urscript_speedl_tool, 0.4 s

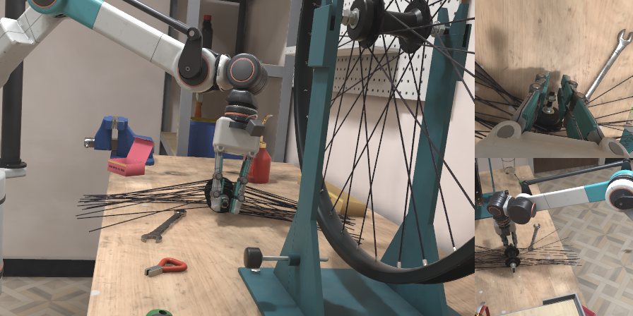R 1 234 949, -7 97 -22, -99 -10 -13, 23. Camera 275, 1 15 99, 100 -10 0

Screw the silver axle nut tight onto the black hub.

speedl(in_tool([0.000, 0.016, 0.007, 1.73, -0.01, 0.37]), a=5)
rq_move(206)
